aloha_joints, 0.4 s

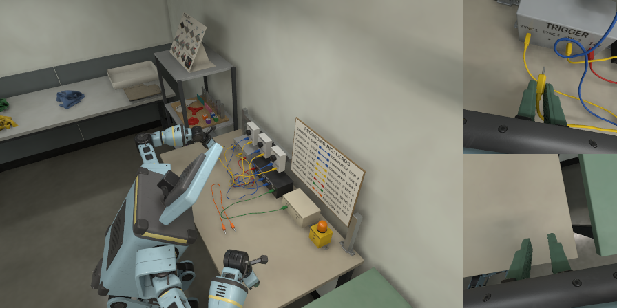R joints 118 77 -61 136 92 -93 44, 417 -307 145, 33 9 -94, 26 -97 0, 25. L joints 111 109 -78 110 80 -51 20, 442 634 96, 62 17 -77, 25 -97 -1, 12. Torso joints 304. Base. Camera 249 -933 1310, 13 77 -63, 98 -20 -4
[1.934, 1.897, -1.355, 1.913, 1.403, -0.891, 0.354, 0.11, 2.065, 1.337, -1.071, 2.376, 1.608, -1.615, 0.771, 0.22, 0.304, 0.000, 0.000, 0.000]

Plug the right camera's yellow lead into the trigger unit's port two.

[1.975, 1.890, -1.403, 1.905, 1.389, -0.888, 0.348, 0.00, 2.062, 1.338, -1.073, 2.376, 1.605, -1.613, 0.770, 0.22, 0.305, 0.000, 0.000, 0.000]
